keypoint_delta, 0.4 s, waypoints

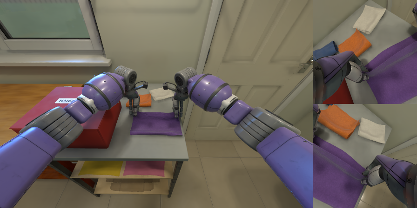R 103 459 424, -1 88 -47, 3 48 88, 0, tips 15 41 125, 23 51 126, 4 50 126, -12 47 122. L -110 458 436, -1 88 -47, -3 -47 -88, 0, tips 15 -42 124, 21 -53 126, 4 -48 126, -12 -47 122. Base. Head 0 42. Camera 1344, 0 67 74, 100 0 0

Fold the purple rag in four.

R501509514499496494499497494t502520491i496487494m500492496 L500510513501496495501497495t502480492i498515494m500507496 B501500500
